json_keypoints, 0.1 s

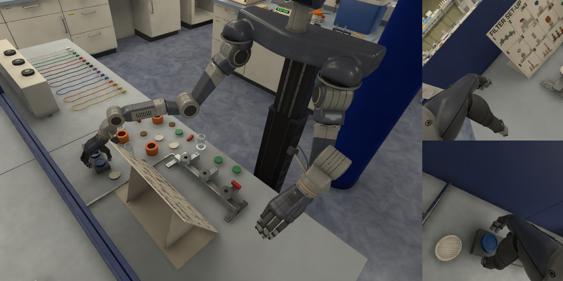R 664 -432 36, 0 0 -100, 94 -34 0, 66, tips 14 6 124, 24 87 125, 6 88 125, -10 40 66, -21 39 60. L 443 298 217, 0 0 -100, -96 28 0, 96, tips 15 12 123, 21 -106 124, 4 -106 125, -13 -107 122, -28 -104 102. Base. Camera 878 426 895, -54 -50 -68, -71 70 4
{"right": {"points": [664.1, -432.4, 156.5, 623.1, -417.9, 36.6, 704.4, -446.9, 36.4], "thumb": [14.5, 6.3, 124.2], "index": [23.9, 87.3, 125.3], "middle": [6.2, 88.0, 125.4], "ring": [-9.8, 40.4, 65.7], "little": [-21.3, 38.7, 59.8]}, "left": {"points": [443.4, 298.5, 337.2, 387.3, 314.4, 217.3, 498.8, 282.5, 217.1], "thumb": [15.0, 12.0, 123.1], "index": [21.1, -105.7, 124.2], "middle": [4.0, -106.2, 125.3], "ring": [-12.5, -106.9, 121.6], "little": [-28.1, -104.4, 102.2]}, "base": [0.0, 0.0, 0.000]}

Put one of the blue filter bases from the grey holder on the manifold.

{"right": {"points": [664.0, -431.5, 157.3, 623.0, -417.0, 37.4, 704.3, -446.1, 37.2], "thumb": [14.5, 6.4, 124.3], "index": [23.8, 87.3, 125.2], "middle": [6.0, 88.5, 125.3], "ring": [-9.9, 40.4, 64.9], "little": [-21.1, 38.7, 59.9]}, "left": {"points": [443.5, 298.5, 337.1, 387.4, 314.4, 217.3, 498.9, 282.5, 217.0]}}
